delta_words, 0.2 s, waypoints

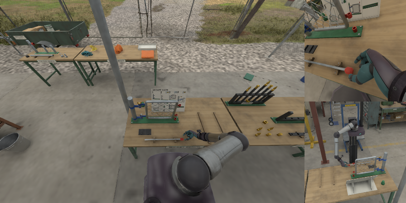R 336 1037 390, -74 63 -24, -1 34 94, 27, tips 15 18 124, 15 75 125, 6 44 74, -10 40 66, -22 39 59. Base. Head 0 50. Camera 1866, 0 77 64, 100 0 0

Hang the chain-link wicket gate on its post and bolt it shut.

R left 14 down 11 near 6 tipaway 0 close 1t500500500i501500500m500500500r500500500l500500500 B500500500 E500500
